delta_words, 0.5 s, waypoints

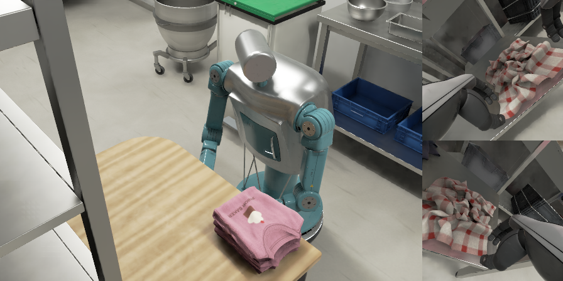R -126 1477 1236, 0 100 0, -91 0 -40, 34, tips 15 22 125, 21 72 126, 4 72 126. L 15 1477 1084, 0 100 0, 74 0 67, 35, tips 15 -22 124, 21 -72 126, 4 -72 125. Base. Camera 1848, 0 62 78, 100 0 0

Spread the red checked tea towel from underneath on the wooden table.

R left 25 down 37 near 12 cw 1 close 1t500500500i500500500m500500500 L left 18 down 38 near 15 tipaway 0 close 1t500500500i500500500m500500500 B500500500
